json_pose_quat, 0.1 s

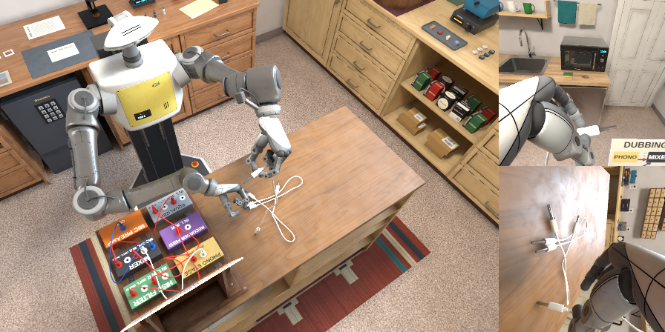R 668 104 105, 77 12 -62, -22 97 -8, 12, tips 16 31 122, 18 71 124, 7 46 80, -11 43 72. L 777 90 530, 17 -59 -79, -96 -28 0, 2, tips 17 -37 122, 20 -61 124, 7 -49 67, -11 -47 60. Base. Camera 1171 -192 1288, -47 30 -83, 52 85 2
{"right": {"position": [0.668, 0.104, 0.105], "rotation": [0.434, -0.116, 0.893, 0.009], "gripper": 0.012, "thumb": [0.016, 0.031, 0.122], "index": [0.018, 0.071, 0.124], "middle": [0.007, 0.046, 0.080], "ring": [-0.011, 0.043, 0.072]}, "left": {"position": [0.777, 0.090, 0.530], "rotation": [0.193, 0.756, -0.569, 0.258], "gripper": 0.002, "thumb": [0.017, -0.037, 0.122], "index": [0.020, -0.061, 0.124], "middle": [0.007, -0.049, 0.067], "ring": [-0.011, -0.047, 0.060]}, "base": [0.000, 0.000, 0.000]}

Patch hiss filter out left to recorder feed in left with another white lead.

{"right": {"position": [0.703, 0.124, 0.074], "rotation": [0.424, -0.111, 0.899, -0.009], "thumb": [0.016, 0.030, 0.122], "index": [0.017, 0.071, 0.124], "middle": [0.007, 0.047, 0.080], "ring": [-0.011, 0.043, 0.071]}, "left": {"position": [0.778, 0.090, 0.530], "gripper": 0.000, "thumb": [0.019, -0.044, 0.120], "index": [0.021, -0.054, 0.121]}}
